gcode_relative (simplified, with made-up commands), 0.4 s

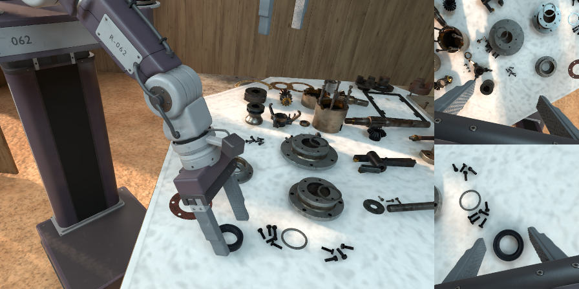R 631 35 30, 39 16 -91, 36 -93 -1, 76. L 443 349 308, 0 0 -100, 0 -100 0, 110. Camera 869 -239 439, -61 58 -54, 67 74 4

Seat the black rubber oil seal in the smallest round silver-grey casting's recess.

T1 G91 G1 X-0.2 Y0.3 Z-4.2
